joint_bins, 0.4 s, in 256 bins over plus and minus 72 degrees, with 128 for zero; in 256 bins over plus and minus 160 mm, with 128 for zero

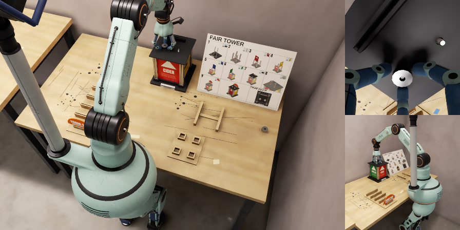R joints -2 38 80 0 56 167, 581 16 224, 0 0 -100, -97 -25 0, 36, tips 0 -26 146, 22 13 146, -22 13 146. Torso joints 304. Base. Camera -462 -406 1252, 53 20 -82, 33 -95 -2

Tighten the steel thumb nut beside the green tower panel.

128 128 128 128 128 74 74 128 128 129 128 128 128 128 128 129 128 128 128 128
